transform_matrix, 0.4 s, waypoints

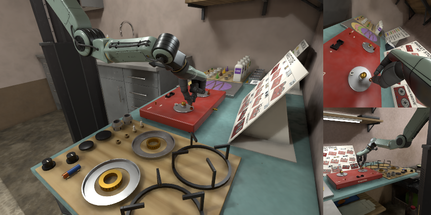R 416 532 101, -2 10 -99, -42 90 10, 0, tips 19 47 148, 22 68 150, 9 54 76, -14 51 68. Base. Camera 1005 258 373, -88 21 -43, 26 97 -4
matrix: -0.908 -0.419 -0.021 0.416 -0.419 0.902 0.099 0.532 -0.023 0.099 -0.995 0.101; gripper: 0.000; thumb: 0.019 0.047 0.148; index: 0.022 0.068 0.150; middle: 0.009 0.054 0.076; ring: -0.014 0.051 0.068
base: 0.000 0.000 0.000

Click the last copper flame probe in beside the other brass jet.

matrix: -0.908 -0.416 -0.054 0.417 -0.419 0.903 0.097 0.532 0.008 0.111 -0.994 0.098; thumb: 0.022 0.060 0.144; index: 0.024 0.056 0.146; ring: -0.014 0.051 0.067
